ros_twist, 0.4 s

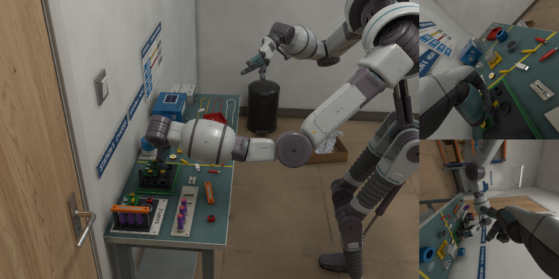R 548 -74 1103, 80 26 -55, -10 95 29, 0, tips 81 107 104, 24 70 156, 8 55 93. L 845 259 843, 22 1 -98, -3 100 0, 0, tips 24 -49 134, 28 -66 136, 9 -54 92. Base. Camera 504 1614 1807, 10 -85 -52, -99 -11 -1

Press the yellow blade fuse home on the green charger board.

right_twist: {linear: {x: 0.000, y: 0.000, z: 0.000}, angular: {x: 0.00, y: 0.00, z: 0.00}}
right_gripper: {position: 0.000}
right_thumb: {thumb_x: -0.003, thumb_y: -0.003, thumb_z: -0.001}
right_index: {index_x: 0.000, index_y: 0.000, index_z: 0.000}
right_middle: {middle_x: 0.000, middle_y: 0.000, middle_z: 0.000}
left_twist: {linear: {x: 0.000, y: -0.001, z: 0.045}, angular: {x: 0.00, y: 0.00, z: 0.00}}
left_gripper: {position: 0.000}
left_thumb: {thumb_x: 0.000, thumb_y: 0.002, thumb_z: -0.002}
left_index: {index_x: 0.000, index_y: 0.003, index_z: -0.002}
left_middle: {middle_x: 0.000, middle_y: 0.000, middle_z: -0.015}
cmd_vel: {linear: {x: 0.000, y: 0.000}, angular: {z: 0.000}}
